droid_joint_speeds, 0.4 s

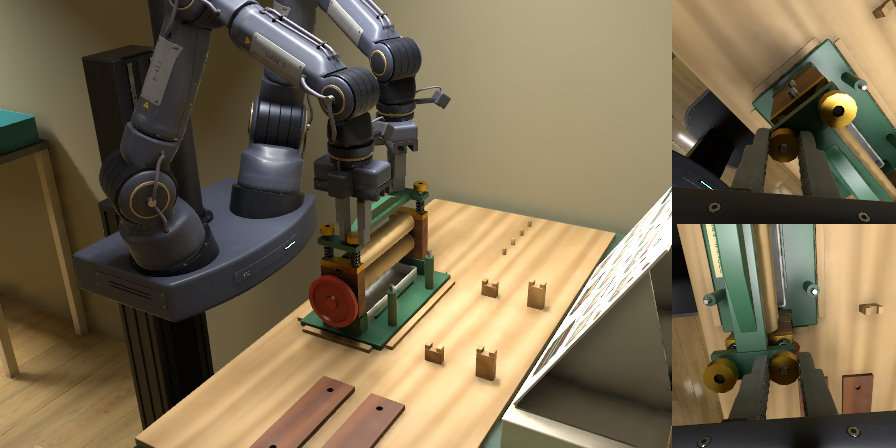R joints -63 42 -66 96 19 67 85, 452 -125 203, 0 0 -100, 100 0 0, 23. L joints -50 23 -33 105 -7 62 -113, 403 105 201, 0 0 -100, 70 -71 0, 23. Torso joints 554. Base. Camera 995 -989 691, -50 76 -42, 84 54 -5

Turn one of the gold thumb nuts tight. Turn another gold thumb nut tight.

[-0.17, 0.35, -0.48, 0.00, 0.47, 0.17, 1.71, 0.89, 0.37, -0.06, 0.47, -0.02, -0.20, 0.05, -1.91, 0.89, -0.002, 0.000, 0.000, 0.000]
